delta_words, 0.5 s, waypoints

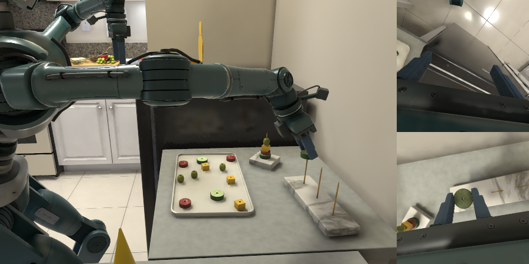R 283 311 698, 49 87 7, 13 0 -99, 32. L -286 122 1097, 0 100 0, -40 0 92, 110. Base. Camera 430, 0 35 94, 100 0 0

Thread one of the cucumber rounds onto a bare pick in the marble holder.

R left 1 down 66 ccw 1 close 1 L right 0 B500500500
